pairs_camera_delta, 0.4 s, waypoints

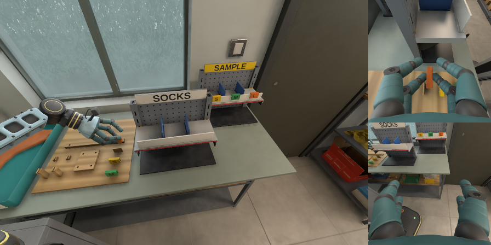R 419 268 217, -24 -25 94, 97 -14 21, 112, tips 19 -66 131, 19 66 131, -19 66 131, -19 -66 131. L -278 56 617, 73 41 54, 14 69 -71, 25, tips 18 21 131, 19 -21 131, -19 -12 133, -19 12 133. Base. Head 11 44. Camera 611, 0 -72 -69

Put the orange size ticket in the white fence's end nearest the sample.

R: position x=+0 y=+0 z=+0 rotation rx=+0.1 ry=-0.1 rz=+0.0 | L: position x=+103 y=-52 z=-109 rotation rx=-0.1 ry=+0.3 rz=-0.3 middle middle_x=+0 middle_y=+13 middle_z=-5 ring ring_x=+0 ring_y=-13 ring_z=-5 | base forward=+0 left=+0 turn_left=+0.0
